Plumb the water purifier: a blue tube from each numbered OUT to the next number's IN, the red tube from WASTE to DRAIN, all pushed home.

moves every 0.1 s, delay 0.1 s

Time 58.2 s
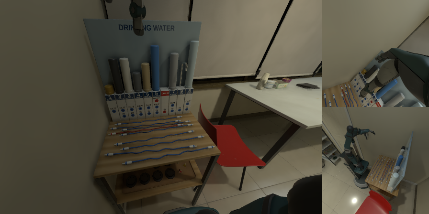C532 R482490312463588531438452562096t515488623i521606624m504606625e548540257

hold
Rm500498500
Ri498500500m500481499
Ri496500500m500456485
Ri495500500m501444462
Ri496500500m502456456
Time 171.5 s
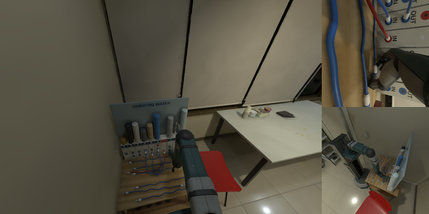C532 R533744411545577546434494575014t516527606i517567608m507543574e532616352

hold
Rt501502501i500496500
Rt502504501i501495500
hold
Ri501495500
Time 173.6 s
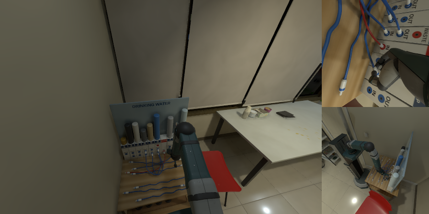C532 R530730409554570547418529550001t518534606i519557607m507543564e529599349

R486492492483468477500t501514492i502487492
R488500492484470481500t502515492i502485491m500501499
R491509494486473485500t503515492
R495518499489478488500t503512493i500487492
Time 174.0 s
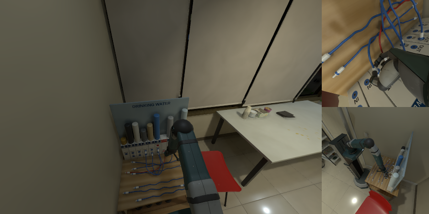C532 R525728406551565556421561502000t516535605i520556607m507545563e525593346

R497523504491483492500t502508496i502491495m500501499
R498518507494490495500t501505497i501494496
R498509508497495498500
R499502506i501493496m500499500
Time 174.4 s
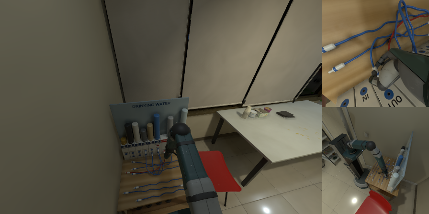C532 R524736408546566559430568478002t518535606i519557607m507546562e524600348

R499500502
hold
hold
R500500502
R499500504499500500500
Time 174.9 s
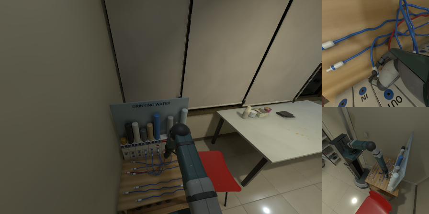C532 R523736409546566559430568477001t518535606i519557607m507545562e524602349

R499500505497501500500
R499501505496501500500
R499501504497501500500
R499500504498501500500t501508496i502491496m500500501
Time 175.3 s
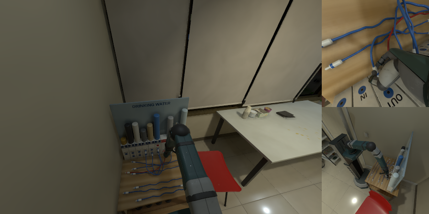C532 R523736411547568556430567476001t518535606i519557607m507545562e524603349

hold
R500500503
R500500504
R499499505
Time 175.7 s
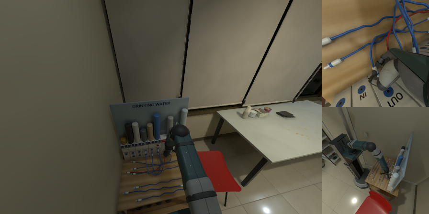C532 R523736412547569555430567475001t518534606i520557608m507545563e524604349

R499499504
hold
Rt500510496i501489495
Rt500512494i501488493
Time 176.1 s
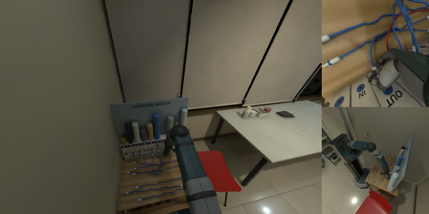C532 R523736414547569555430567475001t519534606i520557608m507545563e523605350

Rt501514493i502486492
Rt501516492i501485491
Rt501518490i500484490
Ri503483489
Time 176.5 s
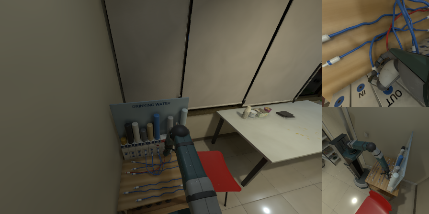C532 R523736414547569555430567475001t518534606i521556608m507545563e523605350

Rt502519489
R500500502501501500500
R499499502502502501500
R499499503502502501500
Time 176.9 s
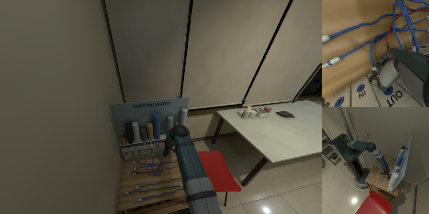C532 R523736414547569555430567476001t518534606i519556608m507545563e523605350

R499499506
R499498508
R499498509
R499498508
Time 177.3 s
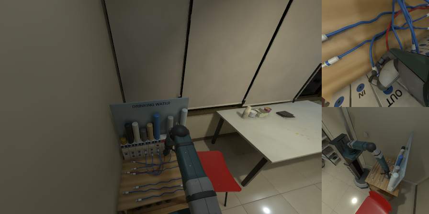C532 R522736415548569555429567478001t518535606i519556608m507545563e523605350

hold
R500498505
R500499503
R500499502
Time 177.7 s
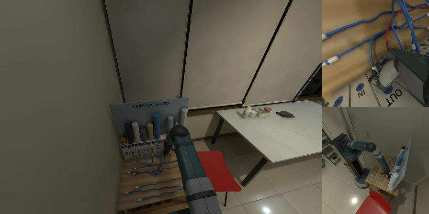C532 R522736415547569555429567477001t519535606i519556608m507545563e523605350

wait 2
R500499501t502518490
R500500501t501512493i503489492m500499503
Rt500503498i501499497m500498507
Rt499497500i499506500m500498508
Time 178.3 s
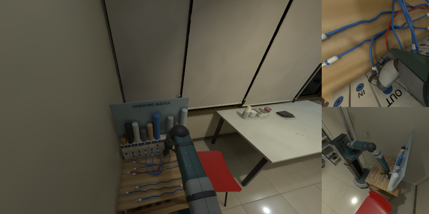C532 R522736415547569555429567478001t519535606i518556608m507545563e523605350

Rt499496500i499507500m499500509
R500500500t499495501i499506501m499502508
R501501498501501500500t499497501i499505501
R501502495502502501500t500499500m500503506
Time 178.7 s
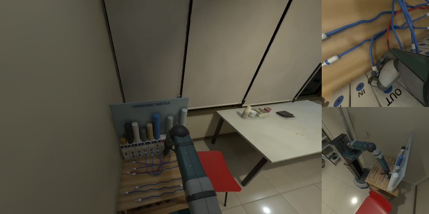C532 R522736415547569555429567478004t518532606i518561607m506541570e523605350

R502503490503503501500t500501500i500503500
R503503486504502501500i500502500
R504502487503501501500
R505501492502501500500i500501500m500504503
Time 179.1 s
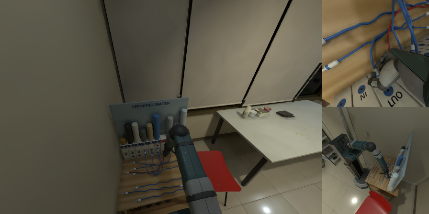C532 R521737412548567556427566483008t517530606i518565608m506542575e522603349

R506501495501501500500
Ri500499500
hold
hold
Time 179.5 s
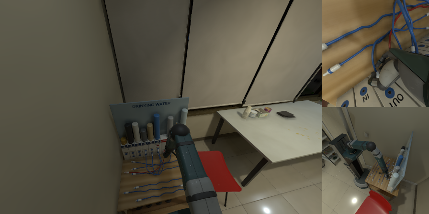C532 R523737410548566557426566486009t517531606i518565608m506545577e523602349

R502501499t500504500i500495500m500499498
hold
Ri500495500m500498498
Rt500502500i501495500m500499499
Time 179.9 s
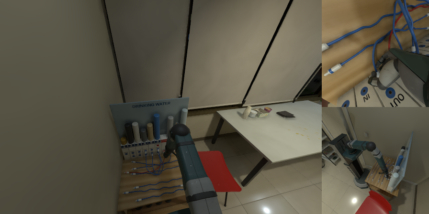C532 R523737410548566557426566486006t517532606i518562608m506545576e524602349

Ri501495500
Rt500501500i501495500
Rt500502500i500495500
Rt500503500i500495500
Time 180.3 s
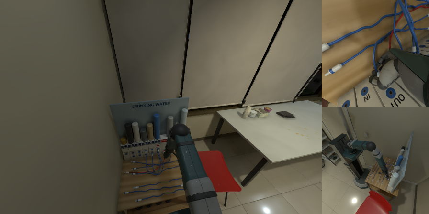C532 R524737410548566557426566486000t517535607i519557608m506544575e524602349

Rt500503500i500495499
Rt500504499i501494498
Rt500501499i500498498
Rt501506496i502493495m500500498
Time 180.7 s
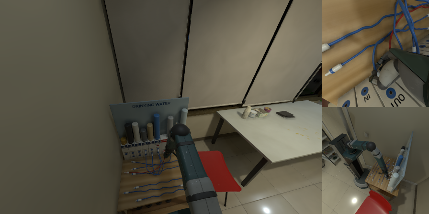C532 R524737410548566557426566486000t517536607i519554609m506543575e524602349

Rt502512493i503488492m500500497
Rt502515491i503485490m500500497
Rm500500497
R501500499m500500497
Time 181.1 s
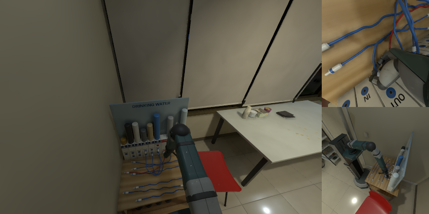C532 R524737410548566557426566486000t518537606i519553608m506544572e524602349

R502501499m500500497
R501501503m500500497
R500500506m500500497
R499498510m500500497
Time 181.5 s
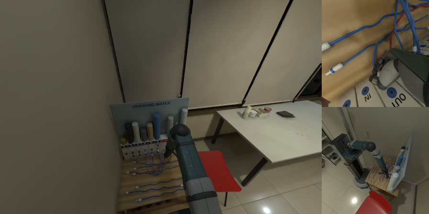C532 R524737410549566557426566486000t518537606i519553608m507544569e524603349

R498498514m500500497
R497497517t501514493m500500497
R497496518
R498497515i502487493m500501498
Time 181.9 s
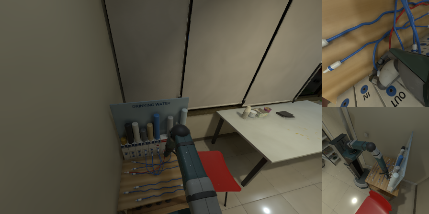C532 R524737413548567557427566485000t518537604i520552606m507544565e524604350

R499497513
R500498504
R502500495
R502501495
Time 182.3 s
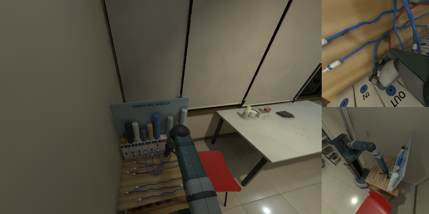C532 R524737413548566557427566485000t518537605i520552606m507545563e524604350

hold
hold
hold
Rt501512494i502488493m500500501
Rt500505498i500497497m500499505
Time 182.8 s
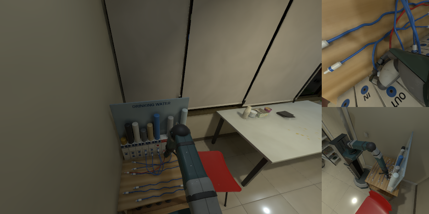C532 R524737411549566557426566486000t518537605i520553607m507545563e524603349

Rt500496500i499507499m500501507
R500500499t500493501i499511500m500499510
Rt500492502i498511501
Rt500495501i499507501m500499504
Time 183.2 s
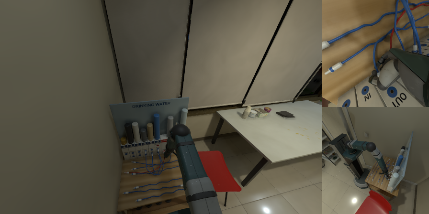C532 R524737411549566557426566486004t518533606i518560607m507544572e524603349

Ri500502500
hold
Ri500499500
hold
R500497499
R499494497
R498488494
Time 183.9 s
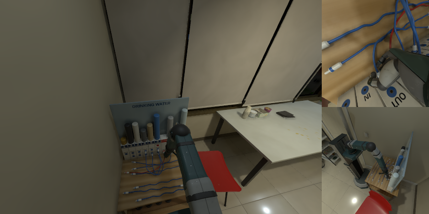C532 R524737411548566557426566486009t518530606i518564608m507543574e524603349

R497481490
R493473491501505503500
R487465493502514507500
R478463493502523512500
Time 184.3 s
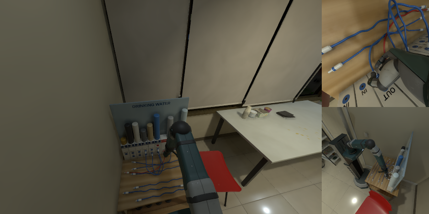C532 R522729408549567556425565488009t518530606i518564608m507543574e523595346

R468467491502530518500
R459477487502534521500
R455490484501534523500
R453498482500534525500
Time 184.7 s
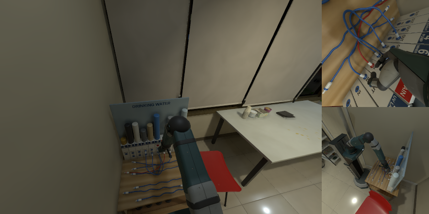C532 R510716403551577538414545524009t518530606i518564608m507543574e518582340

R453502483499533526500
R453502484498532527500
R452503483497532528500
R452503485496531528500
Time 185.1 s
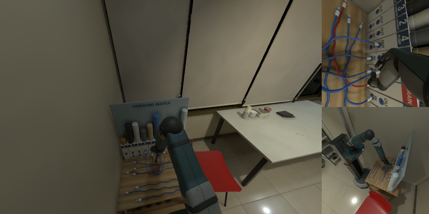C532 R489716395532594516425514565009t518530606i518564608m507543574e510581337

R452504487495530529500
R453509490494529529500
R455517494492529530500
R458526497492527529500
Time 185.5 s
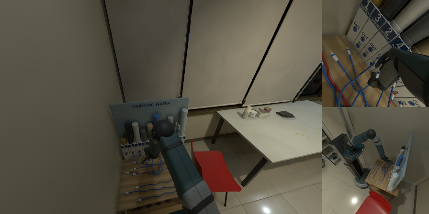C532 R471718390499600503454497589009t518530606i518564608m507543574e501585335

R464533499492524527500
R471533500493520523500
R477529501494516519500
R483523502495513515500
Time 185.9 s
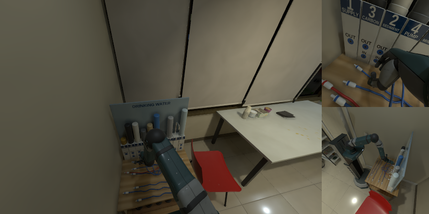C532 R451731388456590500496499600009t518530606i518564608m507543574e493602337

R489517501496509511500
R494511501498506507500
hold
hold
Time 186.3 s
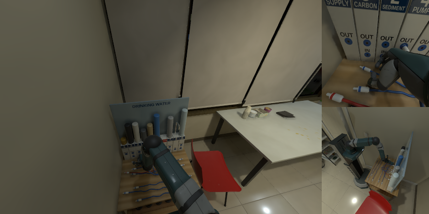C532 R445738389442581502510505599009t518530606i518564608m507543574e490612338

hold
hold
R496506501
R493512502500499500500
R494515501
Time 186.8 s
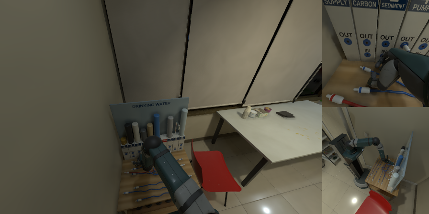C532 R444739390441581502510505599009t518530606i518564608m507543574e489613338

R496514501
R498510501
R500507500
hold
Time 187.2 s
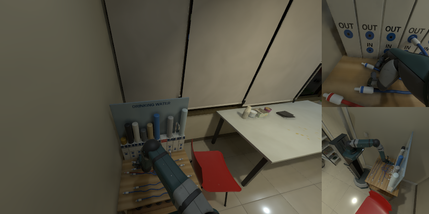C532 R442745390441581501509505599008t518530606i518563607m507543574e488619338

Rm499500501
hold
Ri499502502
hold
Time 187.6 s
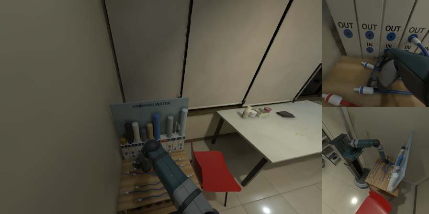C532 R442745390441581502509505599008t518530606i518562607m506543574e488620338

Rt500505500i500497502
Ri500496501
hold
Rt500503500i500495500
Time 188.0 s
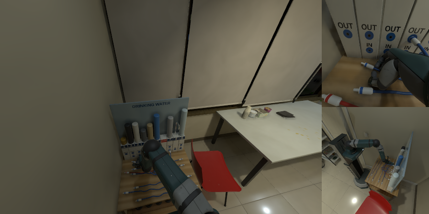C532 R442745391441581502509505599003t518534606i518560608m506543574e488620338

hold
Rt500502500i500496501
Rt500497500i501496501
Rt500496500i501496501
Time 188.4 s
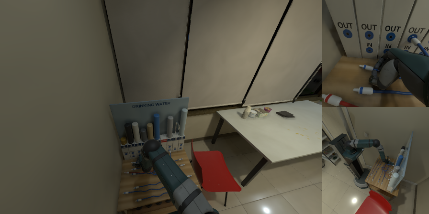C532 R442745390441581502510505599000t518536607i519557608m506543574e488620338

Ri500495500
Ri500495500
hold
Ri501496499
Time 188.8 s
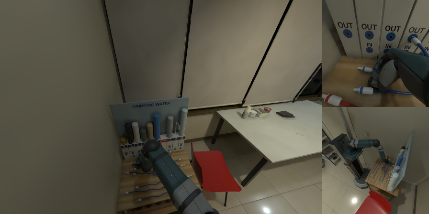C532 R442745390441581502510505599001t518532607i519552608m506543574e488620338

Ri501496499
Rt500503499i500498499m500501500
Rt501509497i501493496m501500498
Rt501514493i502489492m501500497
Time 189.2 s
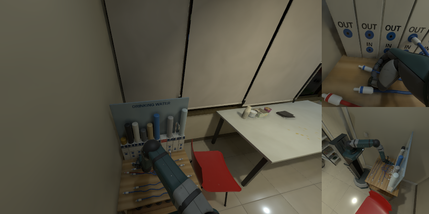C532 R442745390441581502510505599000t518533606i520551607m506543574e488620338

Rt502515492i503487491m500500497
R500498499m500500497
R501492498499500500500m500500497
R502485494t501513494i502488493m500500497
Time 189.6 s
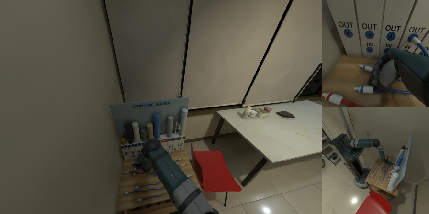C532 R442745390441581501509505599000t518535606i519550607m506544571e488619338

R504482486499500501500t501509496i502492495m500500497
R509487473498501501500t500507497i501493496m500500497
R514494460497501502500t501508496i502492495m500500497
R520497450496501502500t501510495i502491494m500500497
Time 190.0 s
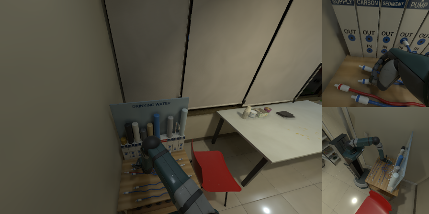C532 R445739381440580500510508599000t518535607i521550608m507544567e488612337

R526495445495502502500t500511494i500490493m500500497
R530488447494504503500t501513493i502488492m500501498
R533480450493506504500t501514492i503487491
R536474455491510505500t502516491i503486490m500501499
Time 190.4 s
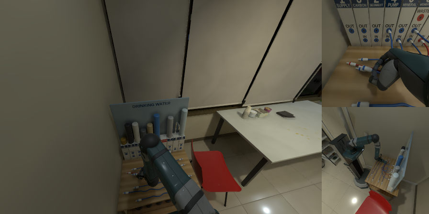C532 R457735359437577497515515598000t518535607i520550608m507544563e487605334

R540473461488516507500
R544478475484525509500
R546483492482532511500
R536486520482535511500
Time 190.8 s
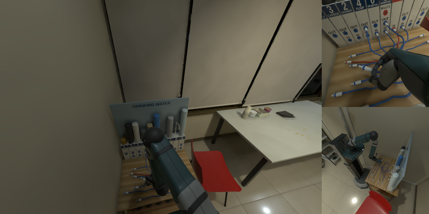C532 R475724346428569503538537585000t518535607i519550608m507545563e492594334

R523486545484534510500
R511486559486529508500
R504485562488525507500
R499485563490521506500
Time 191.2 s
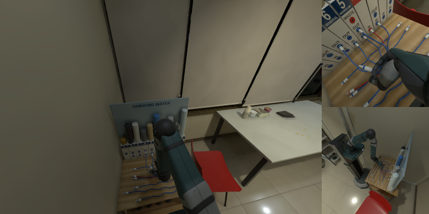C532 R482719362424562521562558554000t518535607i519550608m507545563e504583335

R496487561491519505500
R495499550493516505500
R496513535494512504500
R499523520496508502500
